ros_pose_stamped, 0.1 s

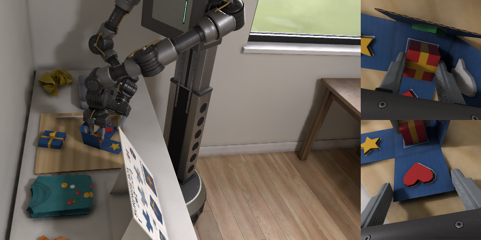R 389 -74 30, 77 29 -57, 35 -94 0, 82. L 498 -34 43, 0 0 -100, 36 -93 0, 39. Base. Camera 1304 975 1040, -68 -48 -56, -65 75 14
right_pose: {position: {x: 0.3885, y: -0.0740, z: 0.0296}, orientation: {x: -0.871, y: -0.160, z: -0.458, w: 0.082}}
right_gripper: {position: 0.0823}
left_pose: {position: {x: 0.4980, y: -0.0335, z: 0.0428}, orientation: {x: -0.983, y: -0.183, z: -0.001, w: 0.002}}
left_gripper: {position: 0.0392}
base: {forward: 0.0000, left: 0.0000, turn_left: 0.000}

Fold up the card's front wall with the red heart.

right_pose: {position: {x: 0.3944, y: -0.0727, z: 0.0472}, orientation: {x: -0.865, y: -0.158, z: -0.469, w: 0.085}}
right_gripper: {position: 0.0791}
left_pose: {position: {x: 0.4985, y: -0.0333, z: 0.0386}, orientation: {x: -0.983, y: -0.184, z: 0.000, w: 0.002}}
left_gripper: {position: 0.0333}
base: {forward: 0.0001, left: 0.0000, turn_left: 0.000}
